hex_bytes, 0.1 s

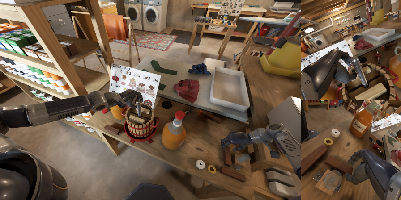R 466 685 242, -4 99 -11, -94 0 34, 39, tips 15 21 124, 23 75 125, 6 75 125, -10 40 66, -21 39 59. L -69 495 428, 45 89 11, -43 32 -84, 29, tips 15 -25 124, 23 -68 125, 6 -69 125, -10 -40 66, -21 -40 59. Base. Camera 1493, 0 74 68, 100 0 0

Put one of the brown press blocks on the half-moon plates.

7F18008518008008009D780080080080080C800800800800800800800800800800800800800800800800B19800800800800800800800800800800800800800800800800800800
